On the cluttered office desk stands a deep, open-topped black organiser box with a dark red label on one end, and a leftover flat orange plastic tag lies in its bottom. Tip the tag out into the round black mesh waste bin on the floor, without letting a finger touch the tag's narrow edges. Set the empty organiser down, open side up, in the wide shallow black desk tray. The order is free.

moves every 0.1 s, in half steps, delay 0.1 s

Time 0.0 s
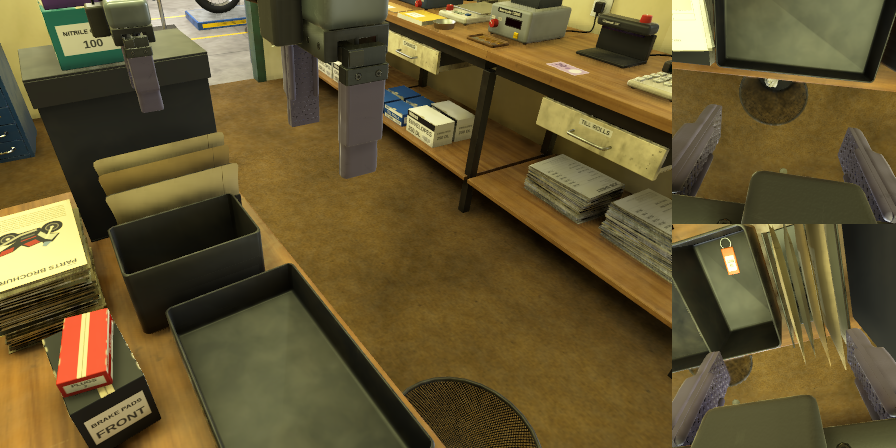C535 R433558414500600500456500590094e464529492 L499541342500600500455500590094e563434339

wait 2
L501502498
L505508494501502502500
L510512493504504505500
L513518494506506506500e530522501
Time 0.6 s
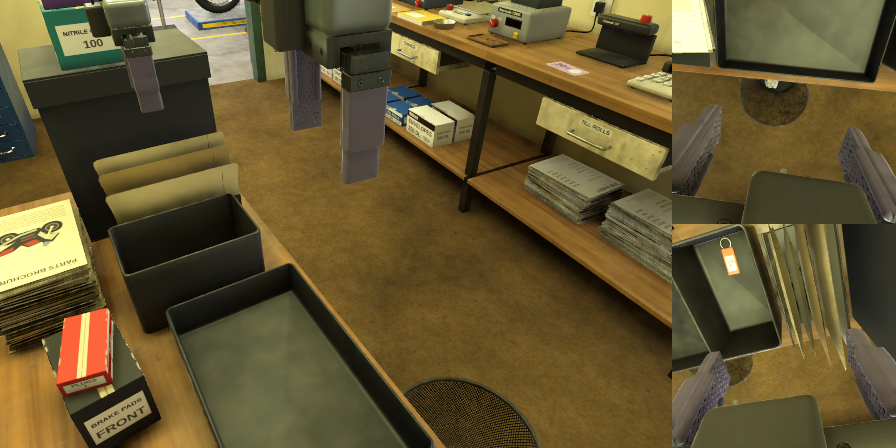C535 R433558414500600500456500590094e464529492 L499542342499600501457499590094e563435339

L513524494506508506500e528522502
L511530497505510509500e534534502
L509538503508512512500e539546503
L505546509508516512500e534552502
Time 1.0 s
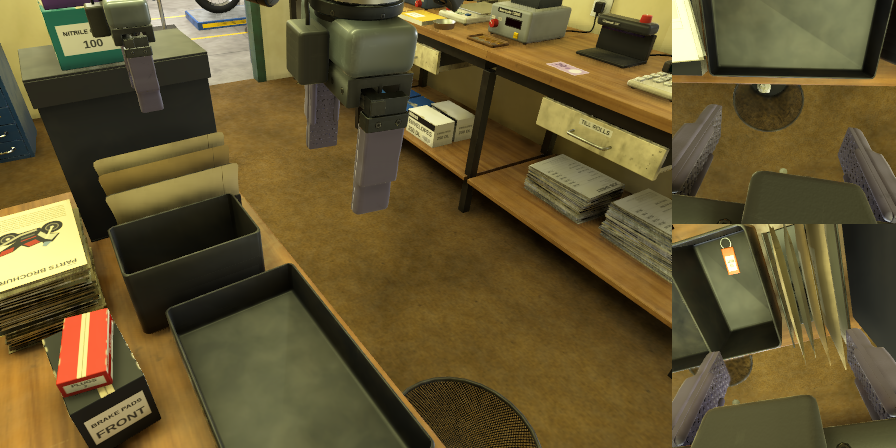C535 R433558414500600500455500590094e464529492 L502548341493600506463492593094e571442339

L499554517508520514500e530562503
L490558530511524515500e524570503
L479562542510528518500e514576504
L469566551508530520500e506580506
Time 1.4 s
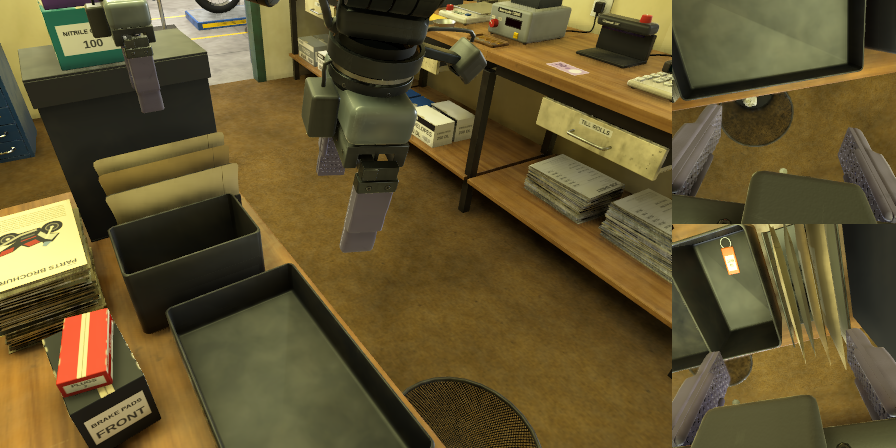C535 R433558414500600500456500590094e464529492 L501560346483597516480481596094e577455340

L459566565508534520500e493580504
L447560574506540521500e478576503
L440556579505544524500e468576504
L439552588504546522500e457572503
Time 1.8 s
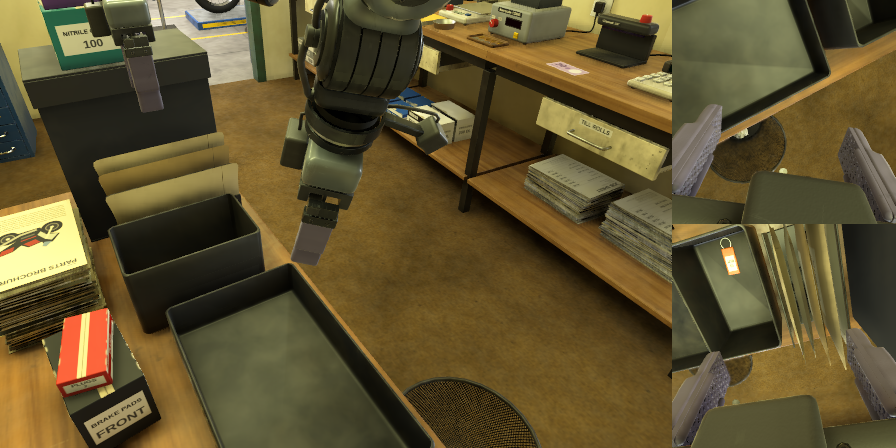C535 R433558413500600500456500590094e464529492 L491574361474593527512475596094e576473341

L435542591503546522500e449564503
L434534587499546523500e442552503
L440530585496546522500e438544502
L444524578494546521500e436536503
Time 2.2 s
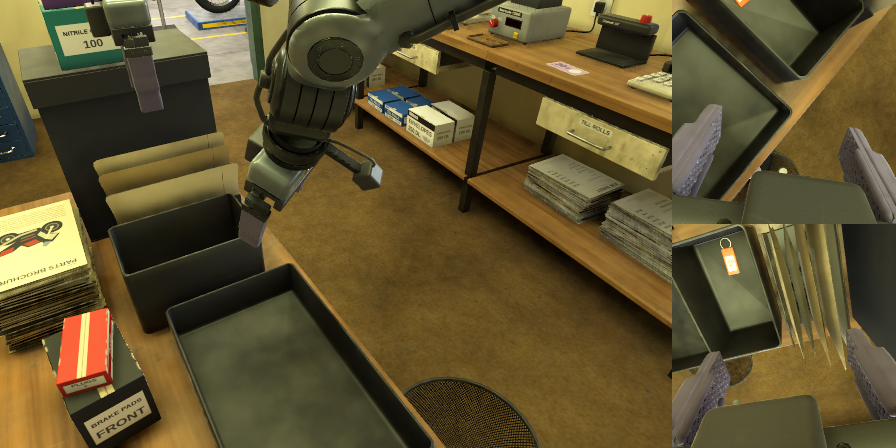C535 R433558414500600500456500590094e464529492 L477584380471588538549479585094e565488342

L452518571493544519500e439528504
L458514561493538517500e442520503
L465512550494534514500e449514503
L473508542493530512500e455508503
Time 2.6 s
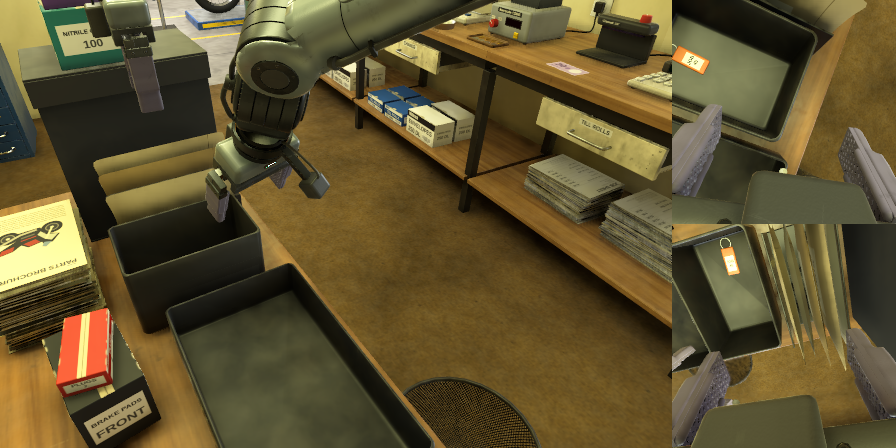C535 R433558414500600500456500590094e464529492 L467588395472586543576492565094e551494343

L480506531495522510500e465504502
L487504521495516506500e475502501
L493502512497510503500e484502501
hold
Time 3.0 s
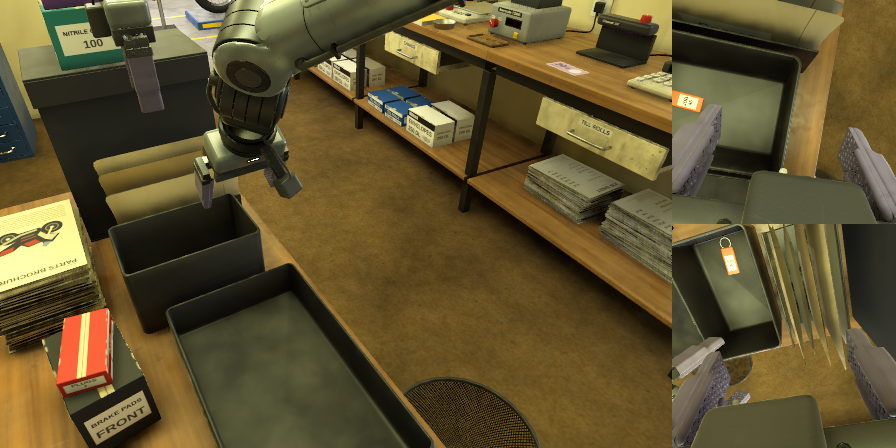C535 R433558414500600500456500590094e464529492 L463589402474586544585499552094e543496343

hold
hold
L498500501
L498502501500500500460
L497520511500500500460
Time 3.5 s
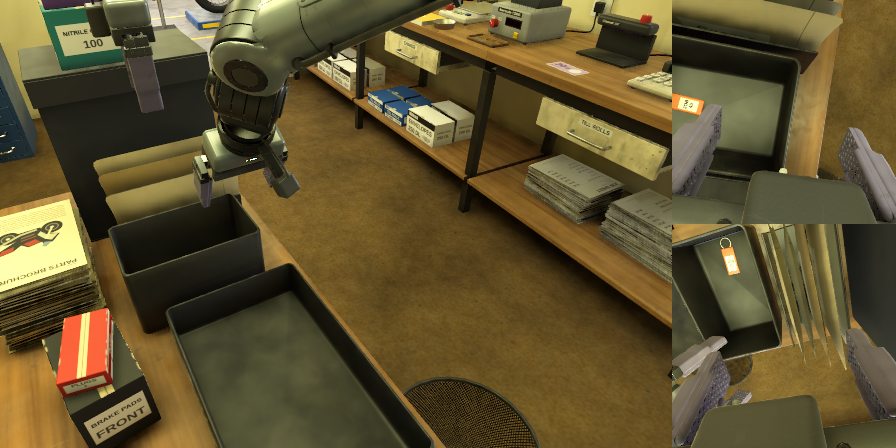C535 R433558413500600500456500590094e464529492 L463589402474586544586500552094e542496343

L496546522500500500460
L491568534501500502463
L487580541
L485580540
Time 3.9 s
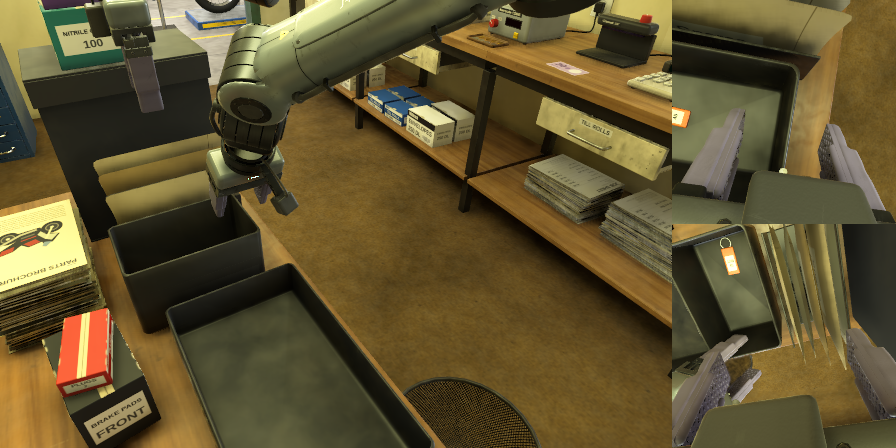C535 R433558413500600500456500590094e464529492 L461600407473585545586500551053e539502347

L484572536
L486560529
L488546522
L493524511
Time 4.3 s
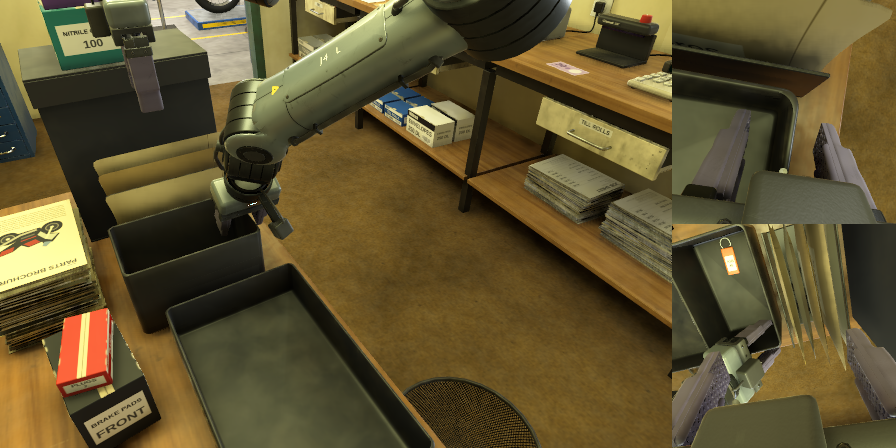C535 R433558414500600500456500590094e464529492 L458615415473585545586500551052e532512355

L499508502
L504508501500500500460
L504508501502500499460
L505508503502500499460
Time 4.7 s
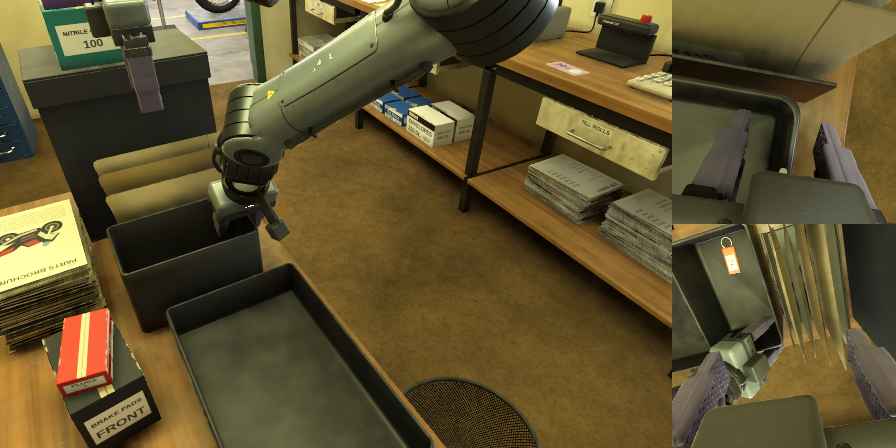C535 R433558413500600500455500590094e464529492 L457616416473586543586501552052e530514357

hold
L503506503502500501462
hold
hold
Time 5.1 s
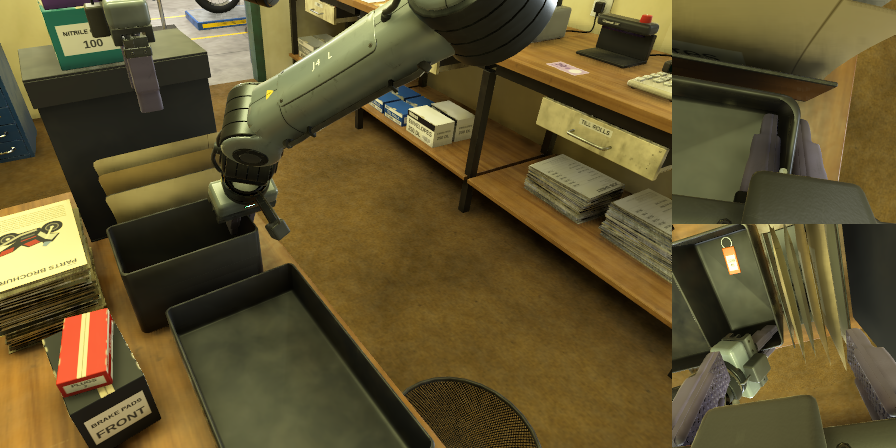C535 R433558413500600500456500590094e464529492 L457617416473586543586501552012e530514357

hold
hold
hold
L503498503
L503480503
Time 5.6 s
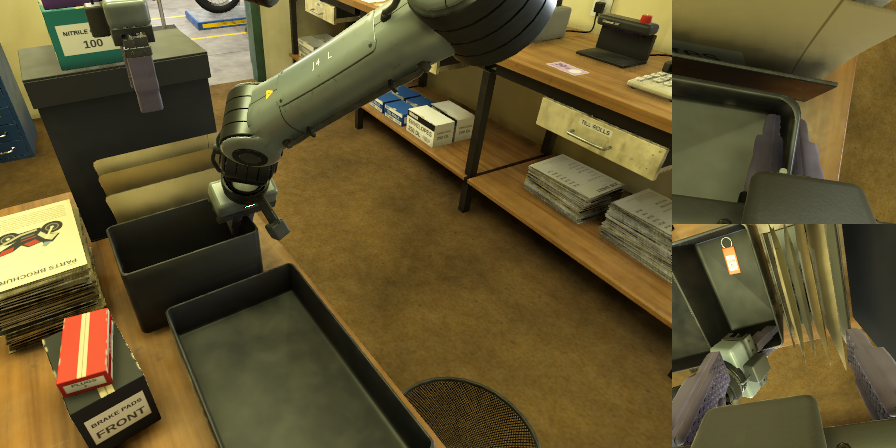C535 R433558413500600500456500590094e464529492 L457617416474586543586500552008e530514357

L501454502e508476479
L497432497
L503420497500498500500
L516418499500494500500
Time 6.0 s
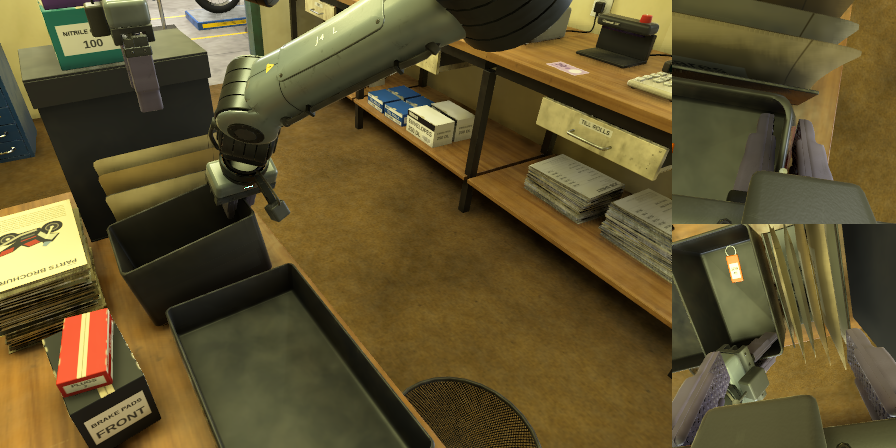C535 R433557413500600500455500590094e464529492 L457606416473586544585500552020e532510353

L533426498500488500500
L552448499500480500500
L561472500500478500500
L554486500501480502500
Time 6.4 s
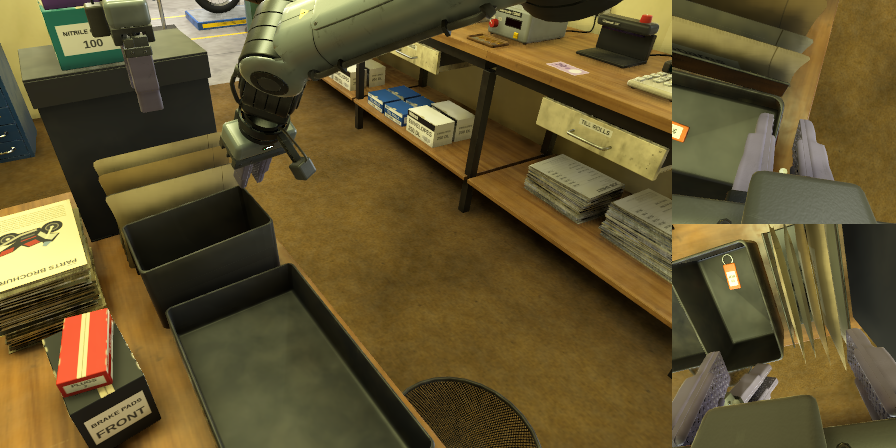C535 R433558413500600500455500590094e464529492 L466592416468586541579500561011e542502347

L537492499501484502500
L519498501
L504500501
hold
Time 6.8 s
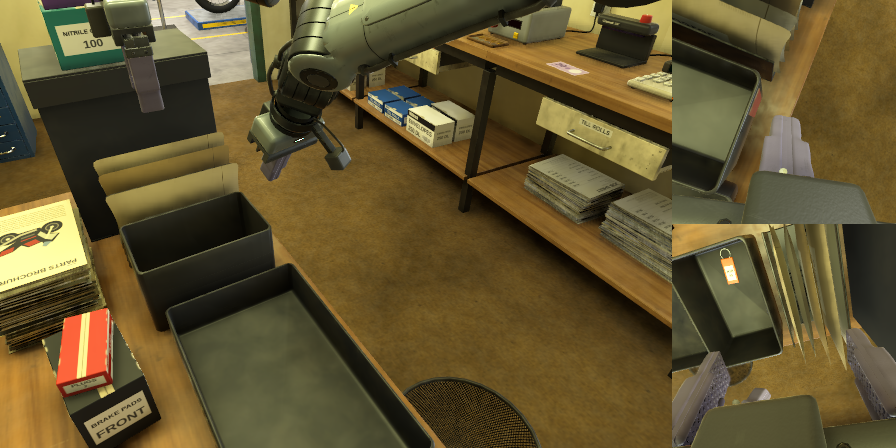C535 R433558414500600500456500590094e464529492 L473590416464585538573500568000e551500345

L500500500500500500540
L500500500500500500540
L500500500500500500540
L500500500500500500540
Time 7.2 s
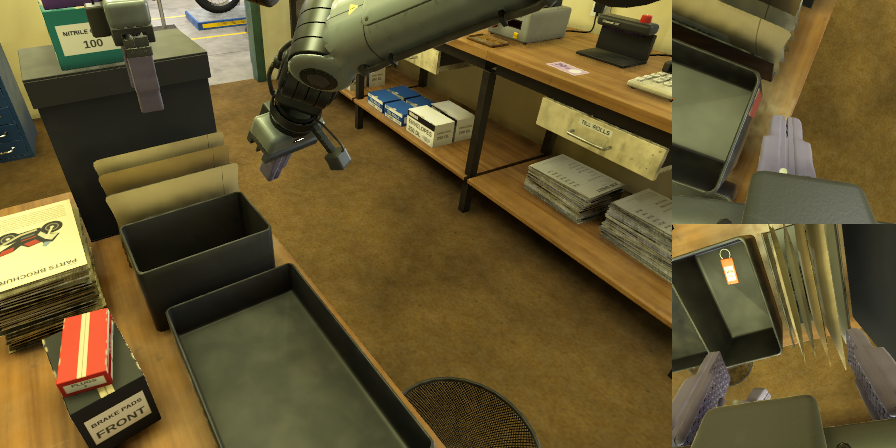C535 R433558414500600500456500590094e464529492 L473590416464585538573500568007e551500345

L500500500500500500537
hold
hold
hold
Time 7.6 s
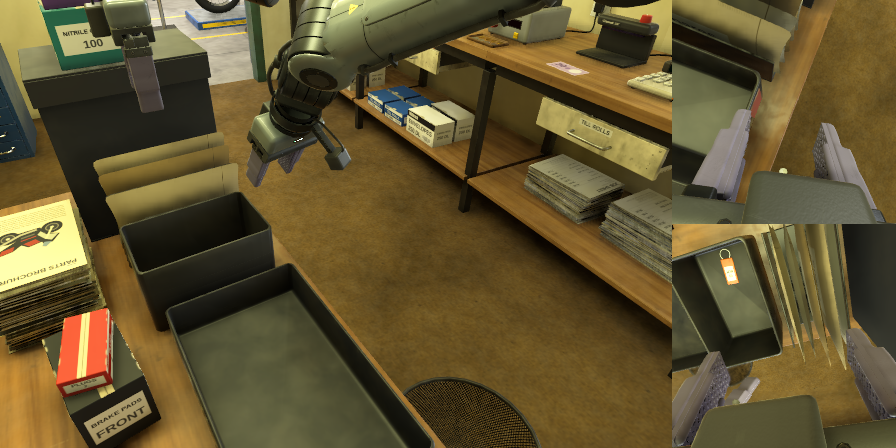C535 R433558414500600500456500590094e464529492 L473590416464585538573500568051e551500345

L499502496500502500500
L497508478500508500500
L496516459500516500500
L494528445500522500500
L491538448499524498500
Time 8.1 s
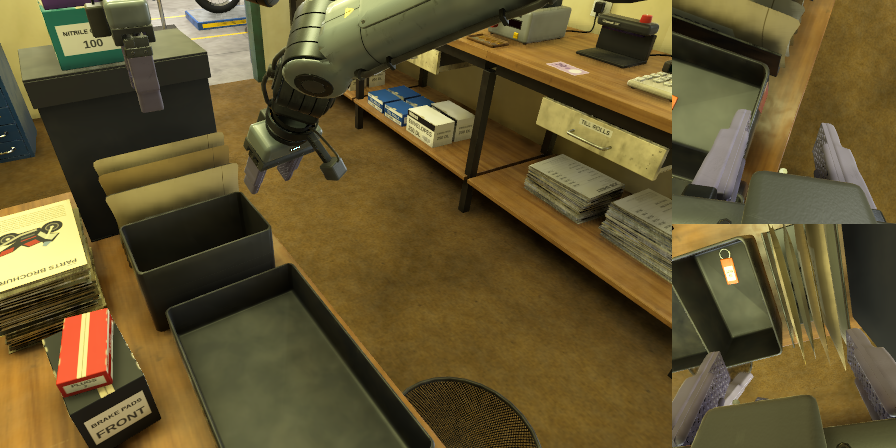C535 R433558414500600500456500590094e464529492 L472592411467585540577500564051e551499345

L483554478499516498500
L480564508500508500500
L483562526
L485552526
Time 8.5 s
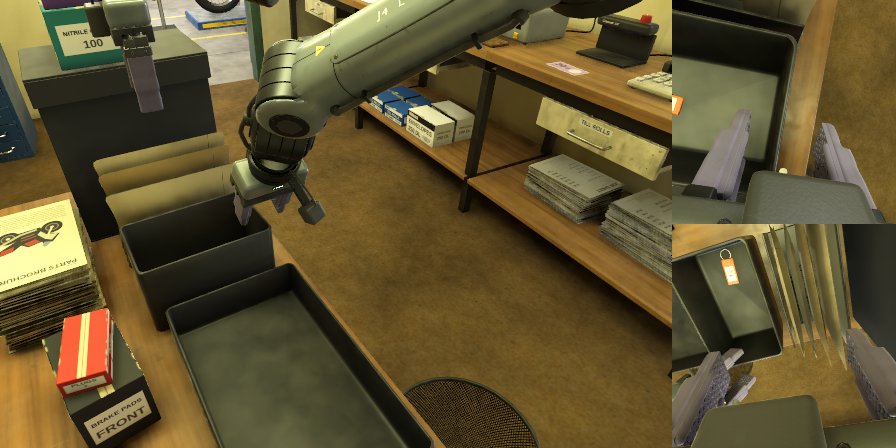C535 R433558413500600500456500590094e464529492 L469603406473585544585500553051e545503347

L487542519
L490530516
L494514508
L499504502
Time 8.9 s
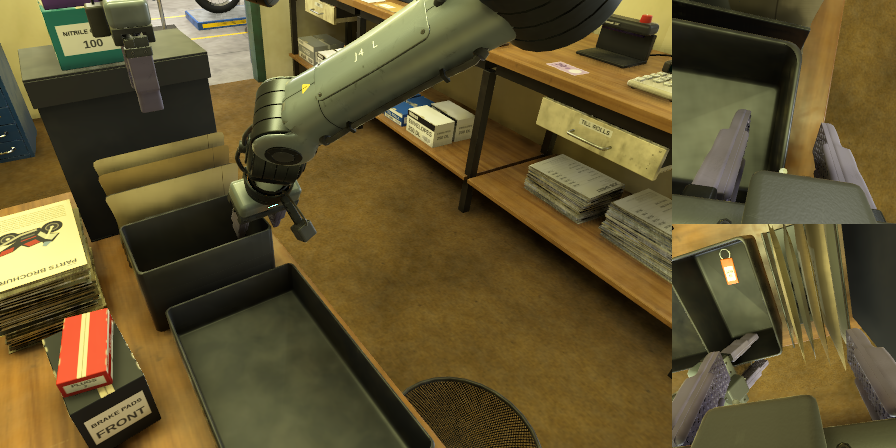C535 R433558414500600500456500590094e464529492 L466613410473585544585500553051e540510352

hold
L500500500500500500460
L500500500500500500460
L500500500500500500460
hold
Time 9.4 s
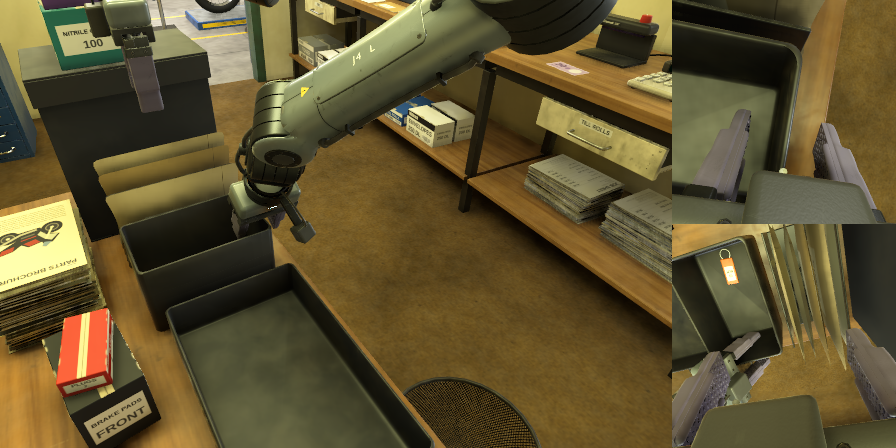C535 R433558414500600500456500590094e464529492 L466614411473586544585500553051e539510352

hold
L500500500500500500464
hold
hold
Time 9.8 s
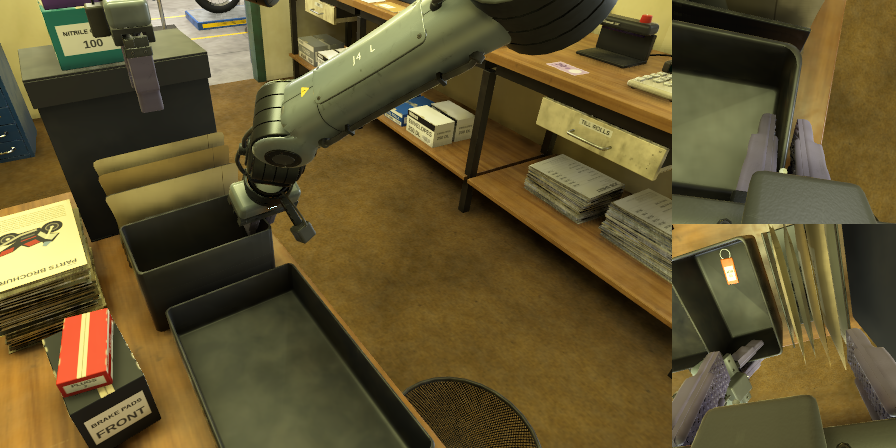C535 R433558414500600500456500590094e464529492 L466614411472586544585500553011e539510352

hold
hold
L500494500
L500472500
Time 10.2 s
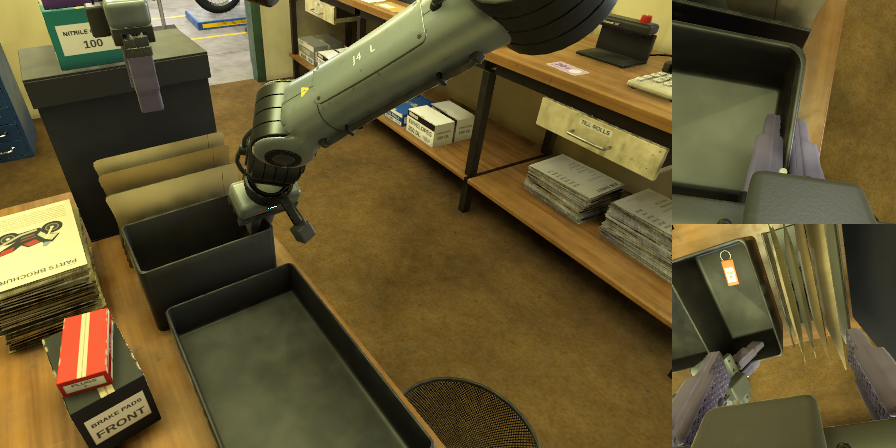C535 R433558414500600500456500590094e464529492 L466613411473586544585500553008e540510352

L498448499
L497426497e513462473
L503412497e516456470
L515412495499494502500e533456471
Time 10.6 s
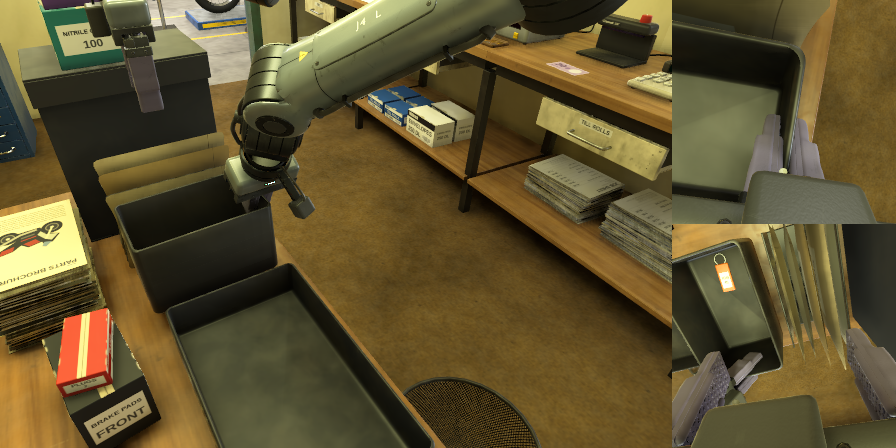C535 R433558414500600500456500590094e464529492 L466601411473586544585499553008e541505349

L528426496501486502500e547458475
L537452497501482502500
L534476496501484502500
L520490498500490500500
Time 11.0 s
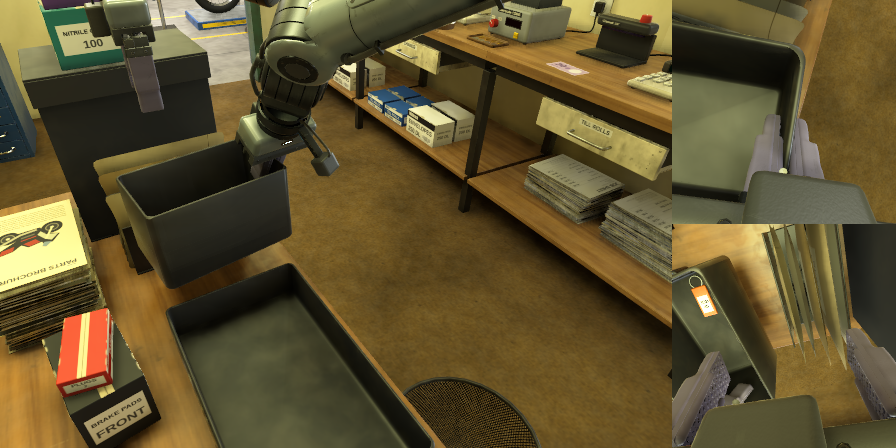C535 R433558413500600500455500590094e464529492 L472587410468586540578500562008e550496344

hold
L498498499
hold
L499500498499500502500
hold
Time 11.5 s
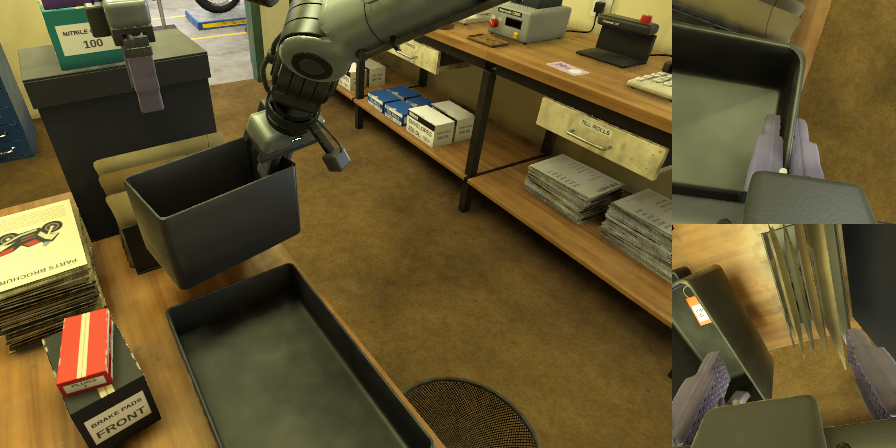C535 R433558414500600500456500590094e464529492 L474587410468586540577499564008e553495343

L500498500 B496501503
L500498500497500503500 B487503510
B475506519
B463509528
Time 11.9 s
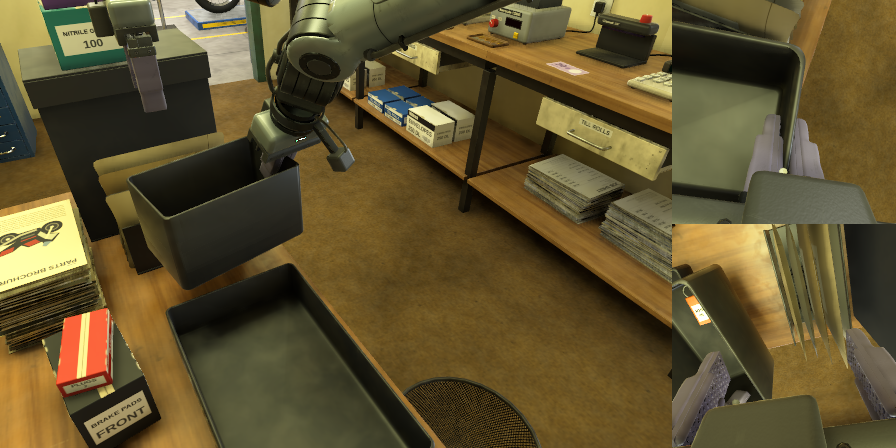C535 R435557413500600500454500589094e466529492 L476587409466586539576500565008e557495344

B453511535
B445512541
B441512544
B440512545
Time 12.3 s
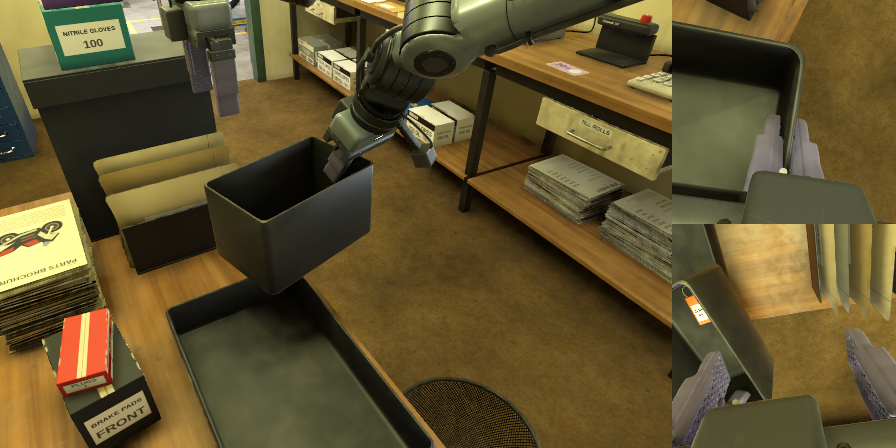C535 R463558409500600500445500584094e485529491 L504587409462586535568500573008e591495353

L500498500 B441512544
B446511541
B453510536
B463508529
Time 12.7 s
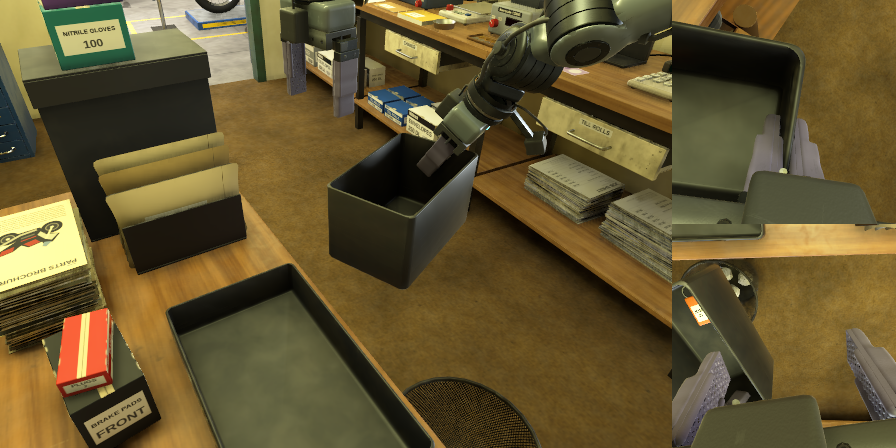C535 R499558408500600500435500576094e509529492 L540587415458586530558500581008e633495370

B474506520
B486503510
hold
hold
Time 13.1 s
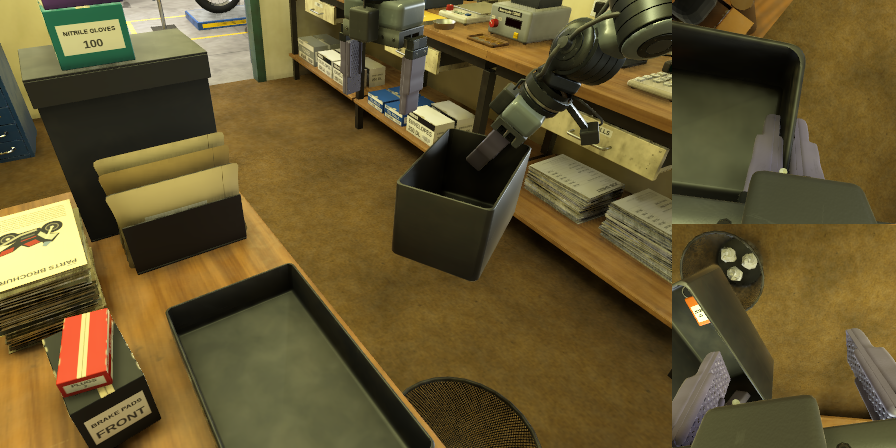C535 R516558410500600500430500571094e520529494 L556587419456586527552500585008e652495380

hold
hold
hold
hold
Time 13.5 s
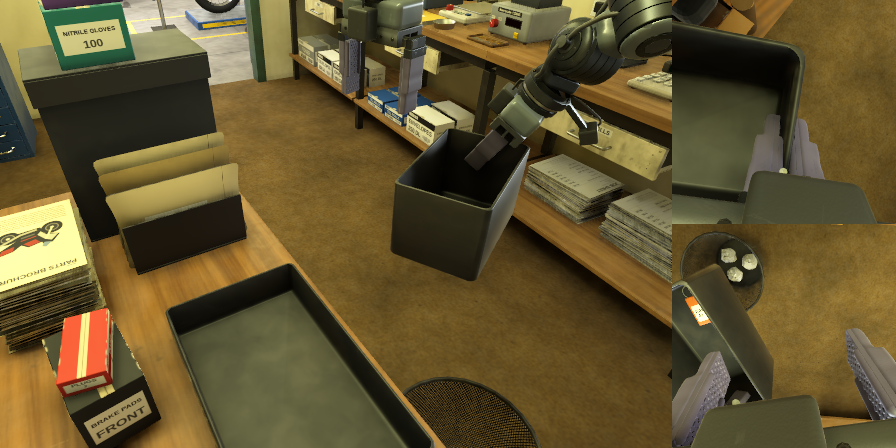C535 R515558409500600500430500571094e520529494 L555587418456586527553500585008e651495380

hold
R500506500 L500504500
R500514500e500514500 L500512500e500514500
R500524500e498528500 L500524500e502526500
R500534500e498538498 L500532498e502536500
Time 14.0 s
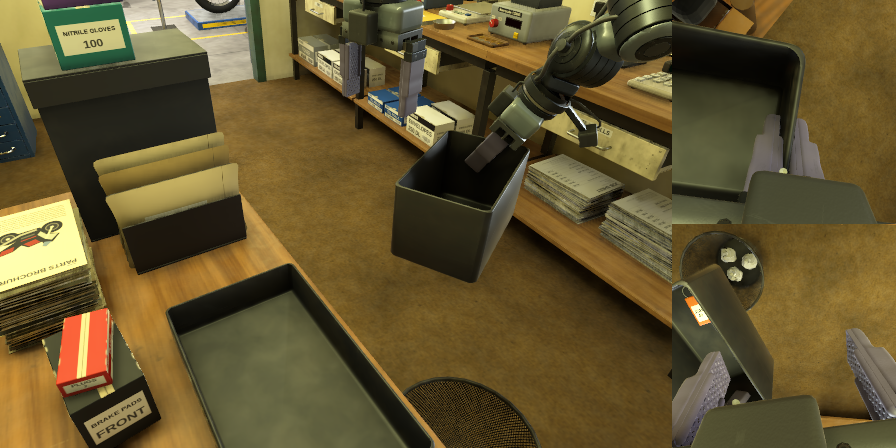C535 R515559409500600500430500571094e520530494 L556588419456586527553500585008e651496380

R500542500e500542500 L500540498e500540500
R500550500e502544502 L500548500e500544502
R500550500e504542502 L500550500e500546502
R500544500e502542500 L500544498e500542502
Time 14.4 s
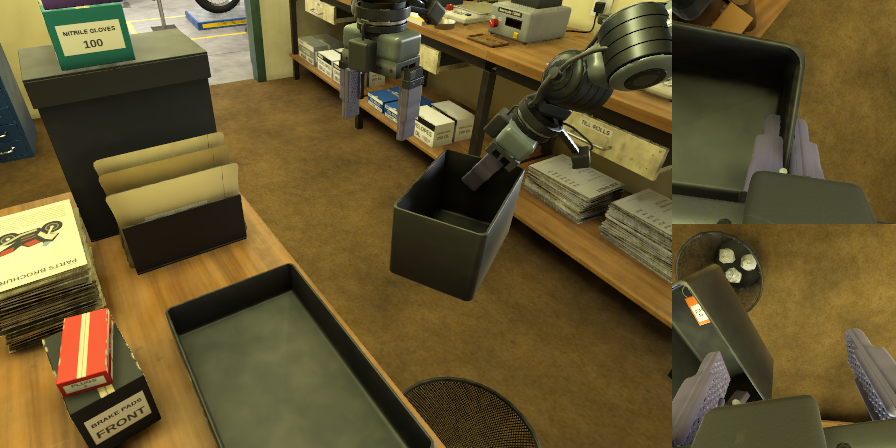C535 R515569410500600500430500571094e520539494 L556598419456586527553500585008e651505380

R500540498e500540500 L498538498e500540500
R500540498e500540500 L498536498e502540500
R500542500e500540500 L500538500e502540500
R500540500e500540500 L500538498e502540500
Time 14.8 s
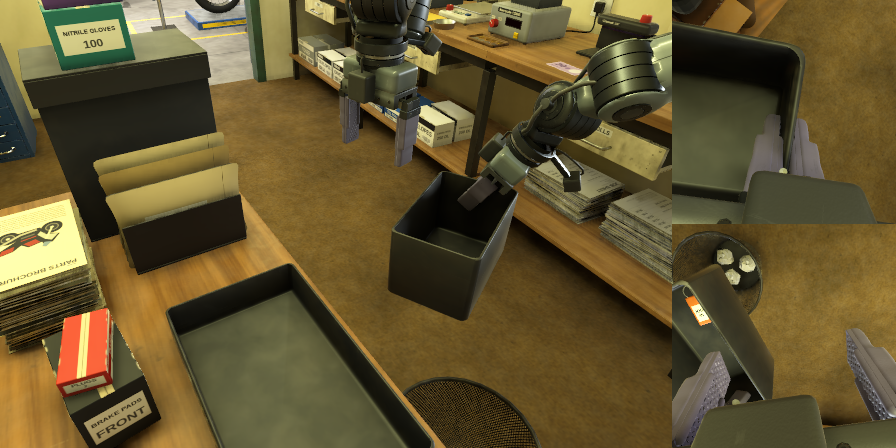C535 R515578409500600500430500571094e521548494 L555607419456586527553500585008e651515380

R500540500e500540500 L500538498e502540500
R500538500e500540500 L500536498e502540500
R500538500e500540500 L500538500e502540500
R500540500e500540500 L500540500e500540500
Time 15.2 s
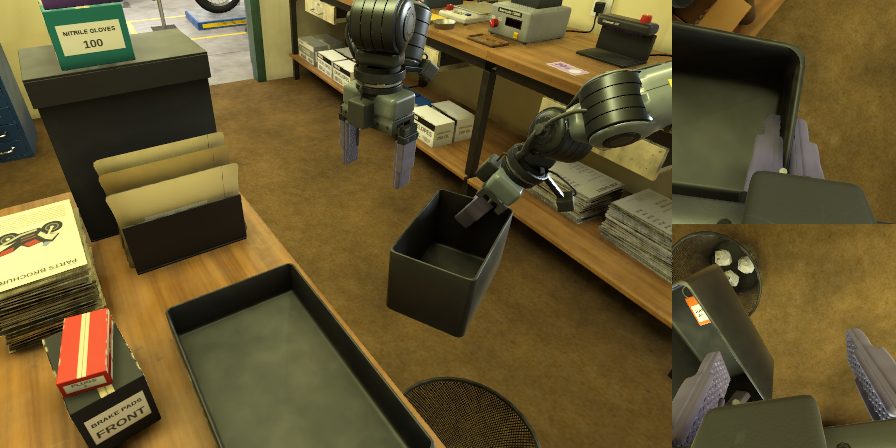C535 R515587409500600500430500571094e521558494 L556616419456586527553500585008e651524380

R500540500e500540500 L500538498e500540500
R498538500e500540500 L500536498e502538500
R498540498e500540500 L500540498e500540500
R500540500e500540500 L500540500e500540500
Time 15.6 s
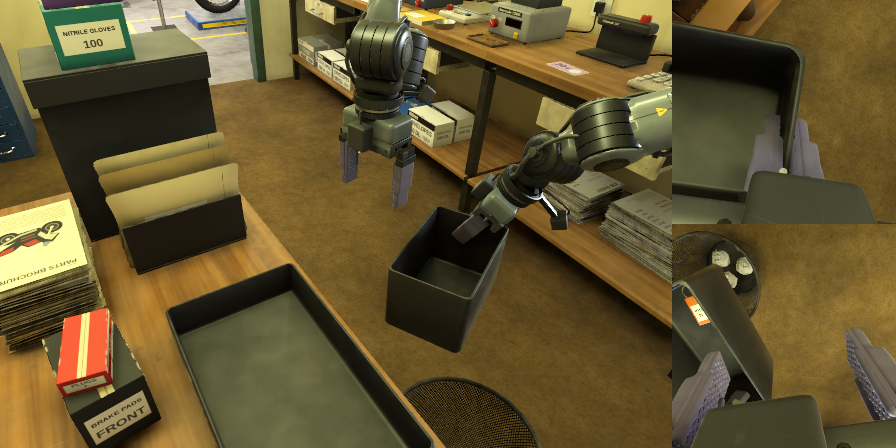C535 R515596410500600500430500571094e521567494 L556625419456586527553500585008e651532380

R500540500e500540500 L500536500e502540500
R500540500e500540500 L498536498e502540500
R500540500e500540500 L500540498e500540500
R500538500e500540500 L500538500e502540500
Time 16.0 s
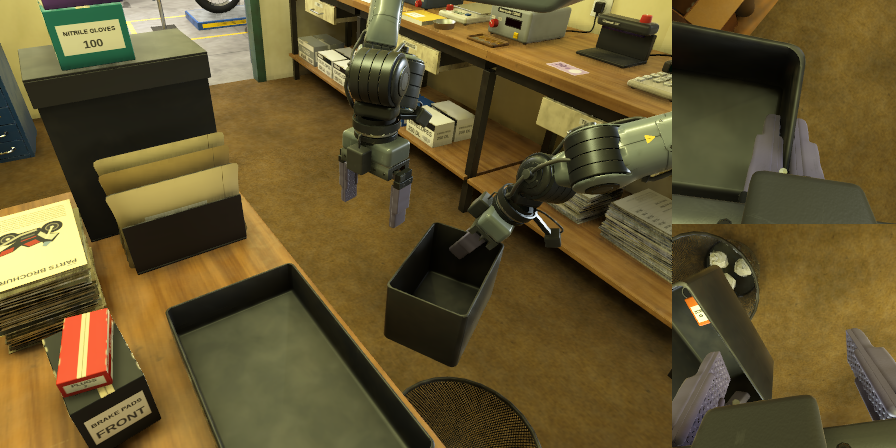C535 R515605410500600500430500571094e521576494 L556634419456586527553500585008e651542380

R500532500e498540498 L500530498e504538500
R500524498e496534496 L500520498e504530498
R500512498 L500510498e502516500
hold
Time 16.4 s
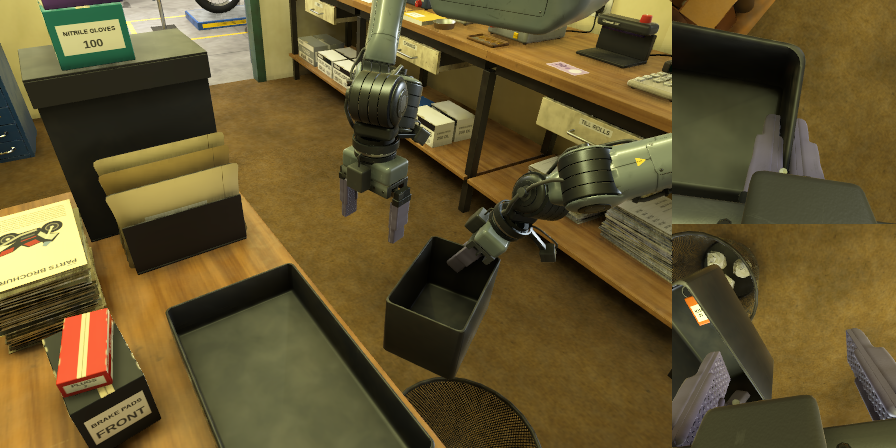C535 R515612410500600500430500571094e520584494 L556641419456586527552500585008e652550380

hold
hold
hold
hold
